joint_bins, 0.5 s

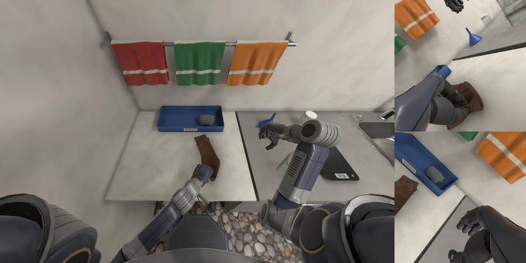R joints 37 21 -11 117 24 -104 -20, 435 -305 490, 0 0 -100, 99 14 0, 43, tips 15 18 124, 21 75 125, 4 76 125, -13 76 122, -28 78 109. L joints -21 -18 -22 100 -28 -27 25, 351 -58 309, 32 -20 -93, -79 49 -37, 0, tips 16 -39 125, 22 -52 126, 4 -52 126, -13 -47 122, -28 -49 109. Torso joints 752. Base. Head 0 52. Camera 107 -1 984, 62 0 -79, 0 -100 0

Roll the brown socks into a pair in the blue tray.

128 128 128 128 128 128 128 113 128 128 128 128 128 128 128 128 128 128 128 128 128 128 128 129 139 120 134 131 96 131 0 128 128 128 128 128 128 128 128 128 128 128 128 128 128 128 128 128 128 128 128 128
